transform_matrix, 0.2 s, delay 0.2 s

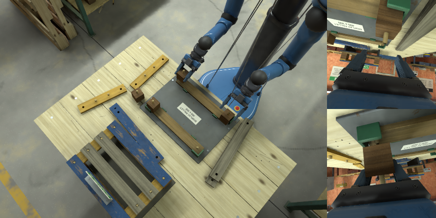R 550 -96 93, 79 11 -61, -13 99 0, 57. L 509 241 143, 78 11 -61, -14 99 0, 81. Base. Camera 1069 422 1328, -23 -31 -92, -80 60 0
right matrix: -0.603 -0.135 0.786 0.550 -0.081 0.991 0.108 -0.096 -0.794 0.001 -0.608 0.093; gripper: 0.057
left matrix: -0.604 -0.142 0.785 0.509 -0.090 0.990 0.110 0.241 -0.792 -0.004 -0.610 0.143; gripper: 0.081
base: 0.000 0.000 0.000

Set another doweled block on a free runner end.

right matrix: -0.602 -0.143 0.785 0.553 -0.086 0.990 0.114 -0.094 -0.794 0.001 -0.608 0.089; gripper: 0.048
left matrix: -0.603 -0.142 0.785 0.509 -0.090 0.990 0.110 0.241 -0.792 -0.004 -0.610 0.143
